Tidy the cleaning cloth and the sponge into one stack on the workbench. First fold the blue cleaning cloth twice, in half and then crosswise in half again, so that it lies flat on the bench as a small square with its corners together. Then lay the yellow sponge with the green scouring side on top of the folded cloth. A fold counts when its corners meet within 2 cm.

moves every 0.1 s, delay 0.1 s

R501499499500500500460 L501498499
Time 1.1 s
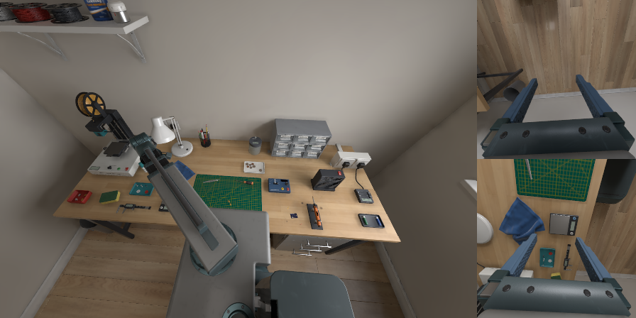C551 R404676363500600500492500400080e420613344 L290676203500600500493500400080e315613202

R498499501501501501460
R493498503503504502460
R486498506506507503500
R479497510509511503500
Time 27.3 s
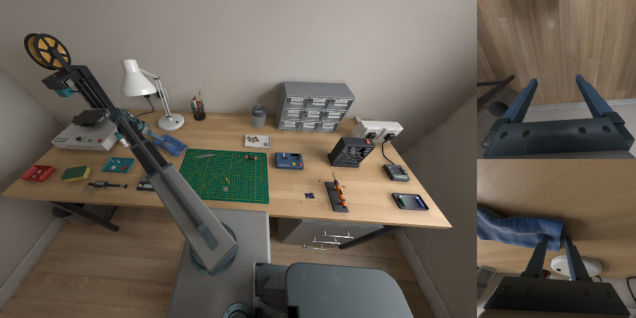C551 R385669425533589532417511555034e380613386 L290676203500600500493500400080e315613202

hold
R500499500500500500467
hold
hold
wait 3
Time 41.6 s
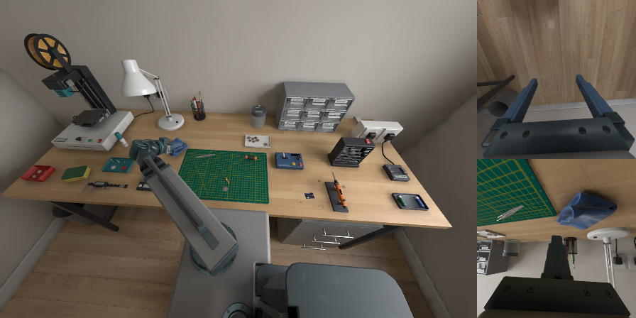C551 R426652398530561573410494542000e424613334 L290676203500600500493500400080e315613202

R479497493500489498540
R464496488501482497540
R451496484501476495540
R444495482501473495540
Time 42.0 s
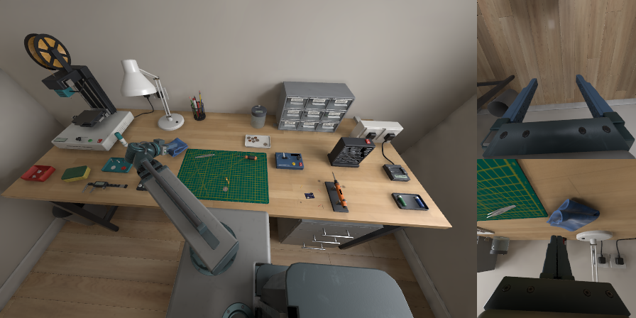C551 R417651396520560577404497528007e422613330 L290676203500600500493500400080e315613202

R442495482502472495540
R442495482502472495540
R442495482502472495529
R442495482503472496500
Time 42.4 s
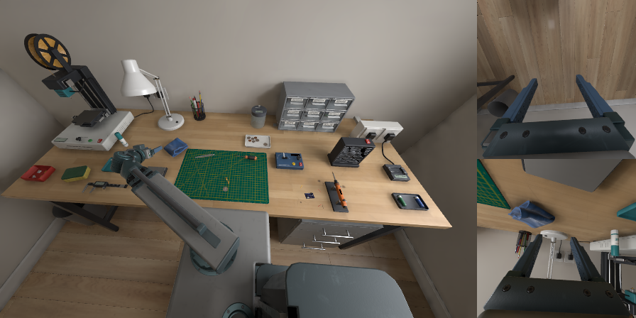C551 R388649387489557581402507482072e414613321 L290676203500600500493500400080e315613202

R442495482503472496500
R442497482503472496500
R442498481503472496500
R443500482502472495500
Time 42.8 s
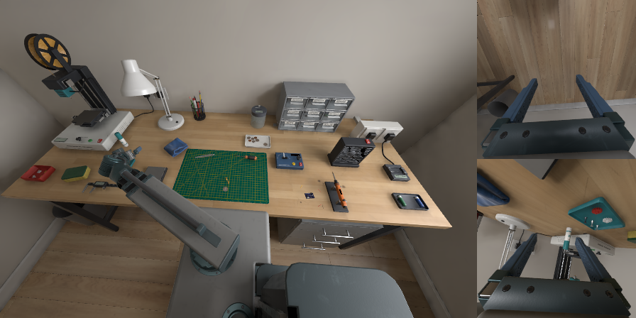C551 R362648380460556573418515444080e407613321 L290676203500600500493500400080e315613202

R443502482502472495500
R442502482502472495500
R442502482503472495500
R442502482503472495500
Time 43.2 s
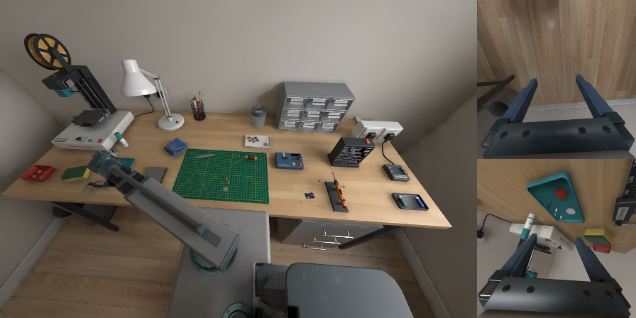C551 R337650372438558553449522417080e394613326 L290676203500600500493500400080e315613202

R442502482503471496500
R443501482504472496500
R447501483504473497500
R459501486503479497500
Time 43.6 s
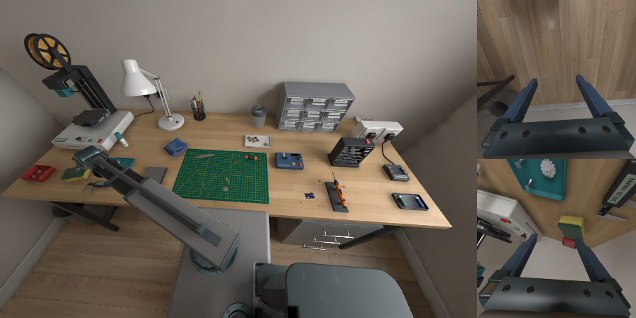C551 R314651366426560531484528406080e381613333 L290676203500600500493500400080e315613202

R473500491502486499500
R487498495501492500500
R497498498
hold
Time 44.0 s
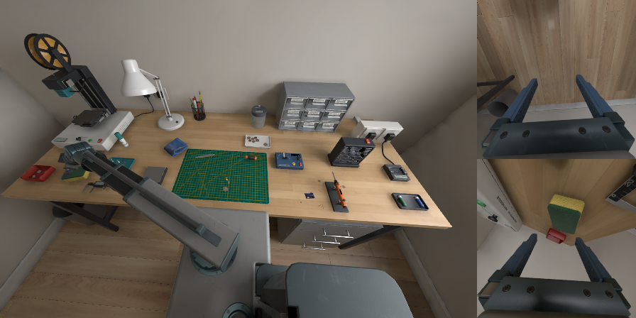C551 R301652362422561515507532405080e370613339 L290676203500600500493500400080e315613202

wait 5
R501498500
hold
hold
R500500500498499499500
R500502500495498498500
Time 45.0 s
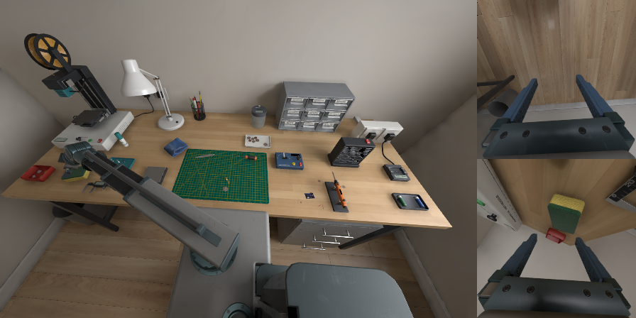C551 R301652362422561514507531405080e370613340 L290676203500600500493500400080e315613202

R499505501490496497500
R498507501487494496500
R497508501486493494500
R498509500487493492500
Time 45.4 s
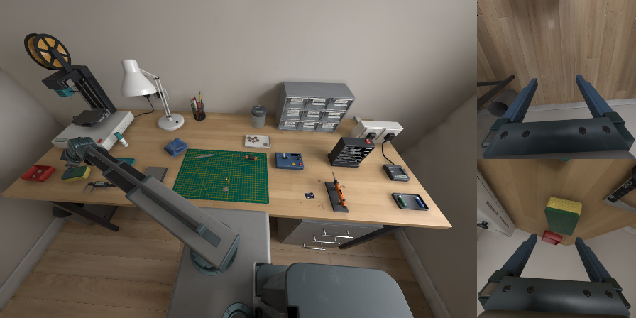C551 R300655362425566499515516402080e366613350 L290676203500600500493500400080e315613202

R499511500491495490500
R499514499494497488500
R500517499498498486500
R500518500502499485500
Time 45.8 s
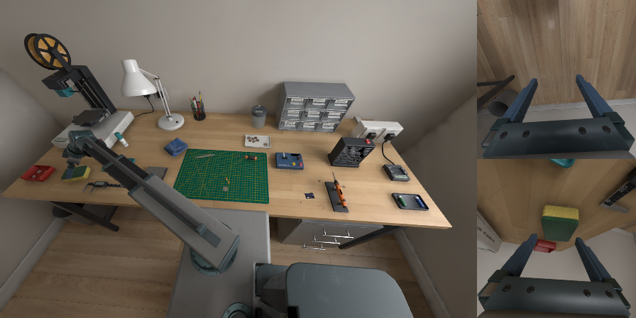C551 R299661362437576485522500403080e357613357 L290676203500600500493500400080e315613202

R501514499503500488500
R501509499503500491500
hold
hold
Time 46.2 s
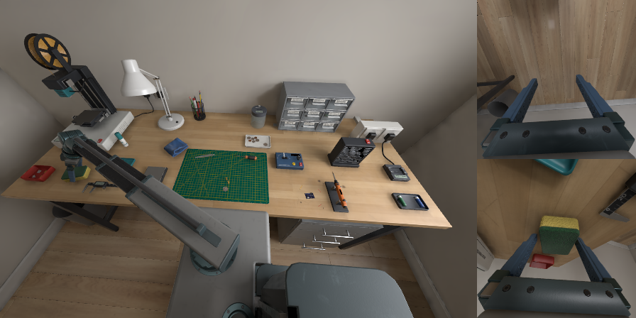C551 R299667362450586488523500403080e351613356 L290676203500600500493500400080e315613202

R501498500
hold
R500498500500500500472
hold
R501498499
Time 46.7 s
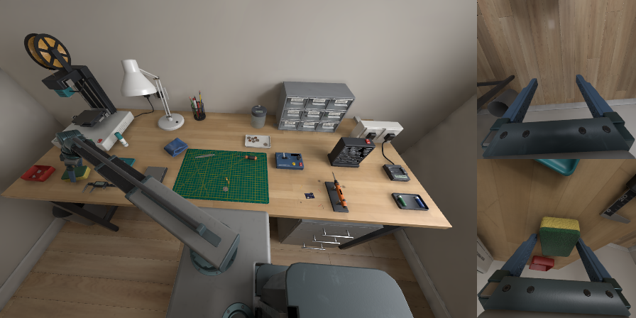C551 R299667362451586488523500403080e350613356 L290676203500600500493500400080e315613202

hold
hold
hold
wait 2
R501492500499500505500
